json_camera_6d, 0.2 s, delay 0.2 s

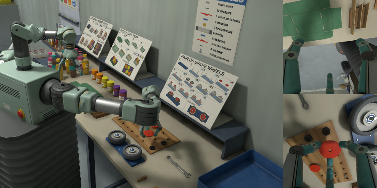R 40 209 1437, -3 89 46, -96 -16 24, 54, tips 0 -35 146, 31 18 146, -31 18 147. L -448 -152 1721, -4 89 46, 84 28 -46, 142, tips 0 82 147, 71 -41 147, -71 -41 147. Base. Camera 923, 4 -89 -46
{"right": {"position": [0.040, 0.209, 1.437], "rotation": [-0.288, 0.432, -0.855, -0.957, -0.161, 0.241], "gripper": 0.054, "thumb": [0.000, -0.035, 0.146], "index": [0.031, 0.018, 0.146], "middle": [-0.031, 0.018, 0.147]}, "left": {"position": [-0.448, -0.152, 1.721], "rotation": [0.539, -0.365, 0.759, 0.841, 0.280, -0.463], "gripper": 0.142, "thumb": [0.000, 0.082, 0.147], "index": [0.071, -0.041, 0.147], "middle": [-0.071, -0.041, 0.147]}, "base": [0.000, 0.000, 0.000]}

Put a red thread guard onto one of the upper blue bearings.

{"right": {"position": [-0.022, 0.242, 1.370], "rotation": [-0.287, 0.429, -0.857, -0.957, -0.169, 0.237], "gripper": 0.040, "thumb": [0.000, -0.030, 0.145], "index": [0.024, 0.014, 0.144], "middle": [-0.024, 0.014, 0.144]}, "left": {"position": [-0.448, -0.152, 1.721], "rotation": [0.539, -0.365, 0.759, 0.841, 0.280, -0.463], "gripper": 0.142, "thumb": [0.000, 0.082, 0.147], "index": [0.071, -0.041, 0.147], "middle": [-0.071, -0.041, 0.147]}, "base": [0.000, 0.000, 0.000]}
